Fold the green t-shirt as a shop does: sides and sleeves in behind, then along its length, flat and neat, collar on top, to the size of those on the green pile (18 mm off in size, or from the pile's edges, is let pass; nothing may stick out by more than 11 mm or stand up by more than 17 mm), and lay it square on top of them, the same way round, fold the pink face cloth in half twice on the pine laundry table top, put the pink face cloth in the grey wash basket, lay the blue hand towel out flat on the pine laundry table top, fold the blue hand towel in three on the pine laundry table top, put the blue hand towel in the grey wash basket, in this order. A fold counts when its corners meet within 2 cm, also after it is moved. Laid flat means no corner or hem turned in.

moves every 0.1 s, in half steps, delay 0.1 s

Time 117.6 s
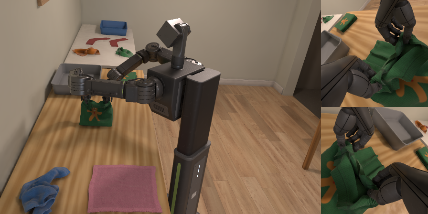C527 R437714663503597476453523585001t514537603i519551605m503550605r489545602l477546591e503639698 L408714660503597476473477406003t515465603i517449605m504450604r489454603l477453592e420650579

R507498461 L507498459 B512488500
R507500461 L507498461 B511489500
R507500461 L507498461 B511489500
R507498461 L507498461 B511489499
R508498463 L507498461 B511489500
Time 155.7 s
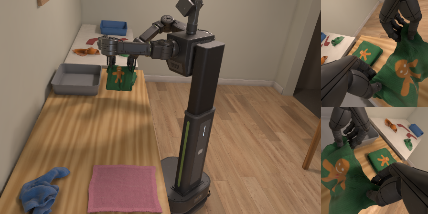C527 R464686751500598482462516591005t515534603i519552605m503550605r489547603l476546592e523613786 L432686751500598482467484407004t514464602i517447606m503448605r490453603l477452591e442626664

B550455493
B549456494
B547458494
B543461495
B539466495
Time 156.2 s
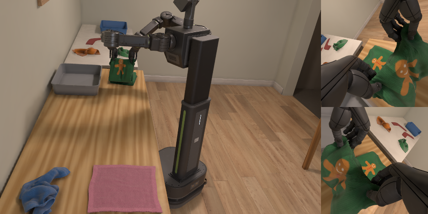C527 R463687790499598482464516592005t515534603i519552605m503550605r489547603l476546592e522613823 L431687790500598482465483408004t514464602i517447606m503448605r490453603l477452591e439626702

B533471496
B526477497
B518484498
B510491499
hold
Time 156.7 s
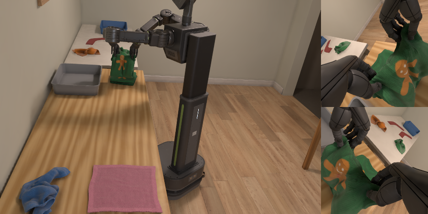C527 R463687810499598482465517592005t515534603i519552605m503550605r489547603l476546592e522613845 L431687811500598482464483408004t514464602i517447606m503448605r490453603l477452591e437626725

hold
hold
hold
hold
hold
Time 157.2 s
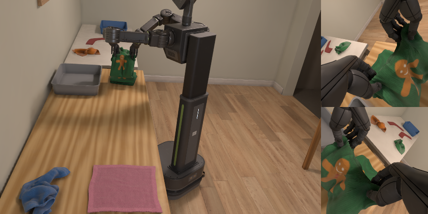C527 R463686810499598482465516592005t515534603i519552605m503550605r489547603l476546592e522613846 L431686810500598482464484408004t514464602i517447606m503448605r490453603l477452591e437626726

hold
hold
hold
hold
hold
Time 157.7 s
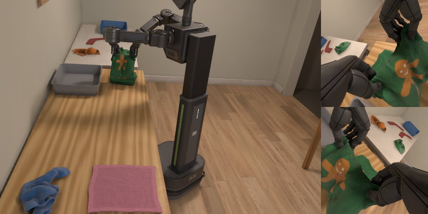C527 R463686810499598482465516592005t515534603i519552605m503550605r489547603l476546592e522613846 L431686810500598482464484408004t514464602i517447606m503448605r490453603l477452591e437626727

hold
hold
hold
hold
hold
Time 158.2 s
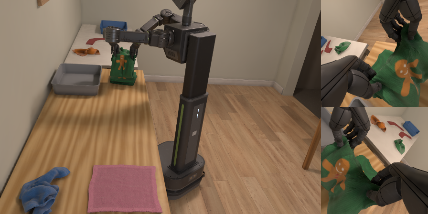C527 R463686810499598482465516592005t515534603i519552605m503550605r489547603l476546592e522613846 L431686810500598482464483408004t514464602i517447606m503448605r490453603l477452591e437626727

hold
R502502510 L502502510
R501506520 L501506520
R498510527e506516517 L498510527
R499512529e507522519 L499512529
R499516529500498500500e507528521 L498514527
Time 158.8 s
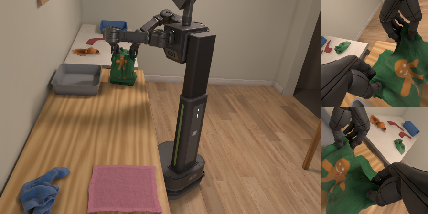C527 R462687813499598482465516592005t515534603i519552605m503550605r489547603l476546592e523614848 L431688813500598482464483408004t514464602i517447606m503448605r490453603l477452591e437627730

R499518529502498500500e506524517 L501516529502500501500
R501522529e503526514 L500520527
R503526528504500499500e503528512 L501526529504500501500
R503532528504500501500e503534512 L503532528504498501500
R503536530506500501500e502536510 L503536530506500501500
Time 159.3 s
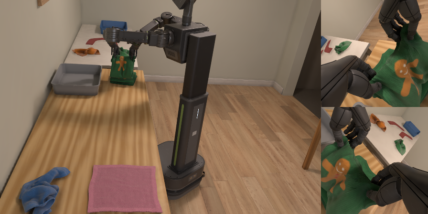C527 R462692819500599483464516592005t515534603i519552605m503550605r489547603l476546592e525619852 L430692820500599483464484408004t514464602i517447606m503448605r490453603l477452591e436629736

R503540532506500501500e502534508 L503540532506500501500
R504540534508502500500e504536509 L504540534508500500500
R504540534508500500500e504536509 L504540534508500500500
R504540536508500500500 L504540534509500502500
R503542532506500501500e506538507 L502540533507500503500
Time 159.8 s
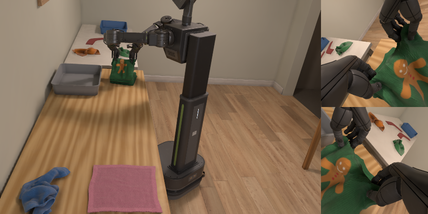C527 R462701827500599489464511593005t515534603i519552605m503550605r489547603l476546592e526627854 L430701827500599488464489407004t514464602i517447606m503448605r490453603l477452591e436634743

R503542530506500501500e508546508 L503542530506500501500
R503544528506500501500e505548503 L503542528506500501500
R502544526506500501500e507544503 L504544524506500501500
R503542522506500501500e503542497 L503540522506498501500
R504540518506500501500e503540495 L504540518506500501500
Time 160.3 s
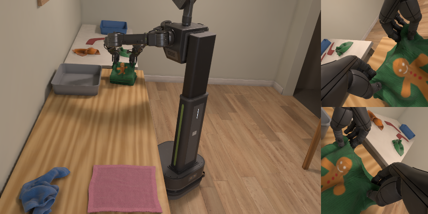C527 R462711834500600493464506593005t515534603i519552606m503550605r489548603l476546592e527636856 L430711834500600493464494407004t514464602i517446606m503448605r490453603l477452591e438641749

R504536516506500501500e505536497 L502536516506500501500
R503534514e505534497 L503534512506500501500m501507497
R502532510504500501500e505534495 L502530510
R504530507504500501500e504534493 L504528509504500501500
R503528505504500501500e502530491 L504528507504500501500r500501499
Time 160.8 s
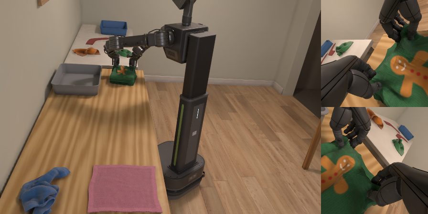C527 R462720838500600497464503593005t515534603i519552606m503550605r489548603l476546592e528644855 L430720838500600498464498407004t514464602i517446606m503448605r490453603l477452591e440647753

R504524507504502501500e502528491 L503524505
R503516503 L503516503
L502506501502500501500r500501500
hold
hold
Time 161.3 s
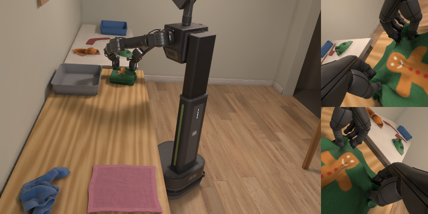C527 R462725839500600500465500594005t515534603i519552606m503550605r489548603l476546592e529649854 L430725840500600500464500407004t514464602i517446606m503448605r490453602l477452591e441650755

hold
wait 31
R502506501 L504504499
R502512500e503516495 L504510499
R502518500500498500500e504524493 L504518499
R504520499e507528494 L502520500
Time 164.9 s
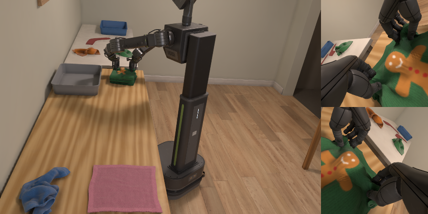C527 R462726839500600500464500593005t515534603i519552606m503550605r489548603l476546592e529650854 L430726839500600500464500407004t514464602i517446606m503448605r490454602l477452591e441651755

R504520501e504526493 L502520500500500498500
R504518499e504524493 L502518500
R502512500e503518493
hold
hold
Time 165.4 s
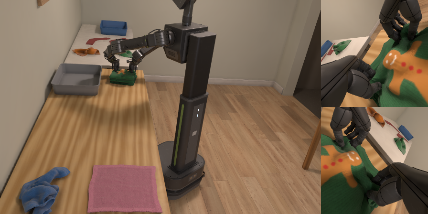C527 R462730839500600500464500593005t515534603i519552606m503550605r489548603l476546592e530655853 L430730839501600500464500407004t515464602i517446606m503448605r490454602l477452591e443654756

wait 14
R502502501t500516493i498487496m500494498r500499499l500502500 L502500501t500486494i500514495m500506498r500499500l500499500
R503502505t499504498i499494498m500498499r500502500l500505500 L503500503t499498499i501508498m500502499r500496500l500496500
R502502508t498492501i499501500m500503500r500506499l499508500 L504500507t498510502i501501499m500498500r500492500l500493500
R502500508t498493502i500499500m501501500r500504499l500506500 L504500507i500502499m501500500r500495500
R502500508t497489502i500504500m501506500r501507499l500507500 L504500507t498513501i500497499m500496500r500493500l500493500
